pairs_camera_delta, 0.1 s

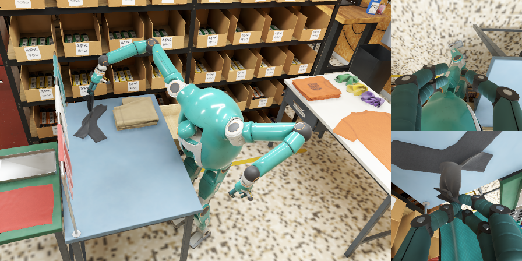R -660 -239 2095, -49 75 45, 0 51 -86, 0, tips 0 -1 144, 12 11 145, -12 -2 146. L 211 325 1683, -17 56 81, -95 13 -29, 27, tips 0 23 146, 12 -21 147, -12 -21 147. Base. Camera 2279, 10 -75 -65

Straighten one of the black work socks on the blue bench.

R: position x=+5 y=-1 z=-28 rotation rx=+0.4 ry=-3.6 rz=-1.1 thumb thumb_x=+0 thumb_y=+22 thumb_z=-15 index index_x=+0 index_y=-19 index_z=-8 middle middle_x=+0 middle_y=-18 middle_z=-11 | L: position x=+0 y=+0 z=+0 rotation rx=-0.1 ry=+0.1 rz=+0.1 index index_x=+0 index_y=+0 index_z=+0 middle middle_x=+0 middle_y=+0 middle_z=+0
